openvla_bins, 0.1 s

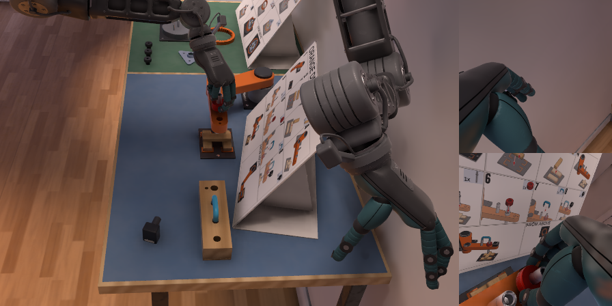R -26 -128 1267, -7 76 65, 57 57 -59, 28, tips 16 24 125, 24 67 126, 6 67 125, -10 43 56. L 198 142 643, -13 90 42, -96 -23 18, 96, tips 15 12 123, 21 -106 124, 4 -106 125, -13 -107 122. Camera 1628, 7 -76 -65

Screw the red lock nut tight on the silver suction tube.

128 128 128 128 128 128 81 128 125 128 128 130 129 128 130 128 128 127 128 128 128 128 128 128 128 255 128 128 128 128 128 128 128 128 128 128 128 128
